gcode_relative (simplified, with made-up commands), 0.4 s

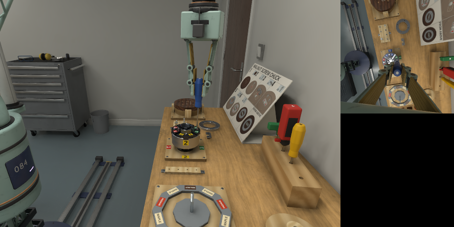R 798 69 236, 0 0 -100, 95 -31 0, 25. Camera 731 -645 432, -4 93 -38, 100 5 0

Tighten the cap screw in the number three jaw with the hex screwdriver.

G91 G1 X0.1 Y-0.6 Z-0.1 A0.1 B0.0 C-35.4 S0.0
